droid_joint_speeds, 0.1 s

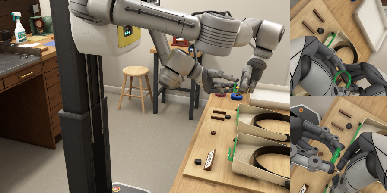R joints 79 17 -76 84 91 -97 -6, 549 12 1054, -21 -72 -66, -11 69 -71, 5, tips 17 35 122, 19 66 124, 7 47 80, -11 44 71. L joints 22 5 -65 111 -40 -115 -143, 520 41 1075, 100 6 -6, 8 -55 83, 29, tips 14 -24 134, 27 -70 135, 7 -70 135, -11 -47 60. Torso joints 880. Base. Camera 571 -1009 1466, -33 85 -40, 93 36 0

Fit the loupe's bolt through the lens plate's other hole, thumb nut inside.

[0.02, -0.05, -0.04, -0.07, -0.01, -0.04, 0.03, 1.00, 0.000, 0.000, 0.000, 0.000, -0.013, 0.001, 0.000, 0.000, 0.000, 0.000, 0.000, 0.000, -0.02, -0.05, 0.06, -0.03, -0.05, -0.01, -0.20, 0.86, 0.000, 0.000, 0.000, 0.000, 0.000, 0.000, 0.000, 0.000, 0.000, 0.000, 0.000, 0.000, 0.001, 0.000, 0.000, 0.00]
